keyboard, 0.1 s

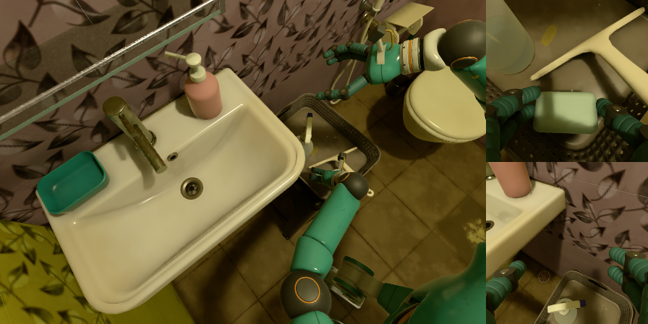R 177 473 388, -78 58 23, 28 0 96, 93, tips 0 -56 146, 12 55 147, -12 54 147. L 262 837 265, 2 91 41, 98 7 -21, 64, tips 0 41 145, 12 -37 147, -12 -43 147. Camera 1360, -3 93 36, 100 3 0

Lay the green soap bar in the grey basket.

L> d1 f7 x14
